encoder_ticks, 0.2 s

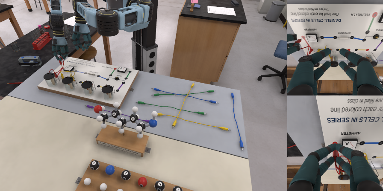R joints 102 31 -119 103 84 -51 -52, 500 -63 947, 25 19 -95, -60 80 0, 0, tips 19 -4 131, 19 6 132, -19 8 132, -19 -8 132. L joints 96 26 -92 121 -99 99 -139, 390 67 1046, 25 19 -95, -60 80 0, 19, tips 19 18 131, 19 -18 131, -19 -18 131, -19 18 131. Torso joints 751. Base. Camera 652 1034 1585, -42 -57 -70, -81 58 2
3214,2396,696,3225,3000,1468,1458,0,19,-4,131,19,6,132,-19,8,132,-19,-8,132,3146,2346,998,3425,926,3180,467,19,19,18,131,19,-18,131,-19,-18,131,-19,18,131,751,0,0,2048

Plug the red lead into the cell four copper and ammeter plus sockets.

3208,2377,698,3200,3020,1452,1443,0,19,10,124,19,-16,119,-19,-14,120,-19,15,119,3146,2346,998,3425,926,3179,466,20,19,18,131,19,-18,131,-19,-19,131,-19,19,131,751,0,0,2048
